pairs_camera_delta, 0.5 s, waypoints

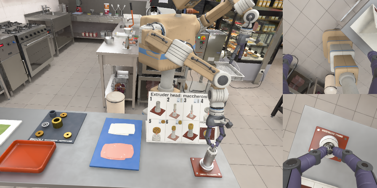R 336 231 784, 3 97 22, -96 9 -26, 5, tips 0 -12 145, 0 10 147. L 568 -212 1023, -5 85 53, -71 34 -61, 126, tips 0 75 146, 0 -74 147. Base. Camera 766, 6 -85 -53

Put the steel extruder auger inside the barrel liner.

R: position x=-1 y=+19 z=+11 rotation rx=-0.1 ry=+0.1 rz=-0.2 grip=-5 thumb thumb_x=+0 thumb_y=+16 thumb_z=-8 index index_x=+0 index_y=-25 index_z=-13 | L: position x=+0 y=+0 z=+0 rotation rx=+0.0 ry=+0.0 rz=+0.0
